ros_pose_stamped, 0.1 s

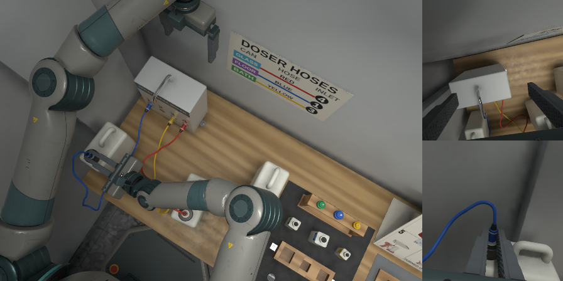R 357 361 1023, -7 96 -28, 100 7 -1, 15. L 754 242 1263, 0 0 -100, 0 -100 0, 128. Camera 422 -56 2000, 20 13 -97, 57 -82 0
right_pose: {position: {x: 0.3571, y: 0.3611, z: 1.0229}, orientation: {x: -0.547, y: -0.586, z: -0.405, w: 0.440}}
right_gripper: {position: 0.0146}
left_pose: {position: {x: 0.7535, y: 0.2420, z: 1.2627}, orientation: {x: 1.000, y: 0.001, z: -0.001, w: 0.001}}
left_gripper: {position: 0.1280}

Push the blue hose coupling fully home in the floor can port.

right_pose: {position: {x: 0.3574, y: 0.3602, z: 1.0345}, orientation: {x: -0.545, y: -0.584, z: -0.409, w: 0.443}}
right_gripper: {position: 0.0000}
left_pose: {position: {x: 0.7533, y: 0.2415, z: 1.2627}, orientation: {x: 1.000, y: 0.001, z: -0.001, w: 0.000}}
